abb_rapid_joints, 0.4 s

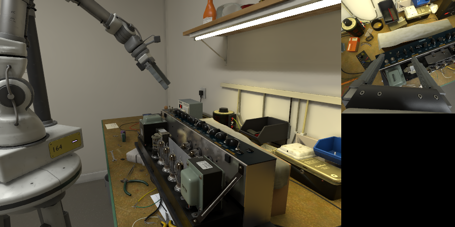R joints -58 5 2 119 -43 29 -106, 336 387 330, 54 28 -79, 35 -93 -9, 80. Torso joints 396. Camera 706 -351 404, -42 88 -23, 90 43 -3
MoveAbsJ [-57.8,5.4,2.3,119.0,-42.6,29.5,-106.3], vmax, fine, tool0;
g_MoveTo 79.7;
Set_torso [396.3];

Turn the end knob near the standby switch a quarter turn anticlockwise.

MoveAbsJ [-61.8,-0.2,3.2,126.4,-58.9,30.1,-87.3], vmax, fine, tool0;
